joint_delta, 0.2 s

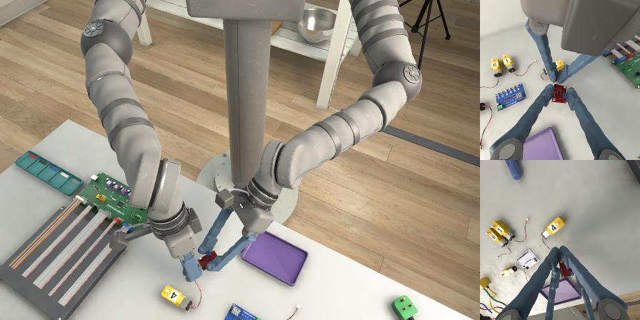R joints 76 6 -81 41 -128 83 65, 733 -41 51, 19 15 -97, -78 -58 -25, 0. L joints 58 23 -70 78 -136 52 -23, 698 -7 51, 49 -52 -70, -82 -55 -16, 29. Camera 957 89 724, -61 -8 -79, -11 99 -1

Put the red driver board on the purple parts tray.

R499498501504503502501500 L502491501490502494496472
